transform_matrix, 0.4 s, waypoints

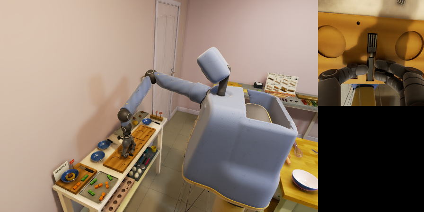R 627 -63 25, -1 -5 -100, -5 -100 5, 13, tips 0 -18 158, 15 17 160, -15 17 160. Base. Camera 74 839 994, 30 -84 -46, -93 -36 5
matrix: 0.999 -0.046 -0.010 0.627 -0.046 -0.998 -0.052 -0.063 -0.007 0.052 -0.999 0.025; gripper: 0.013; thumb: 0.000 -0.018 0.158; index: 0.015 0.017 0.160; middle: -0.015 0.017 0.160
base: 0.000 0.000 0.000

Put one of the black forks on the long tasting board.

matrix: 0.999 -0.045 -0.010 0.627 -0.046 -0.998 -0.053 -0.065 -0.007 0.053 -0.999 0.039; gripper: 0.016; thumb: 0.000 -0.021 0.159; index: 0.015 0.018 0.160; middle: -0.015 0.018 0.159
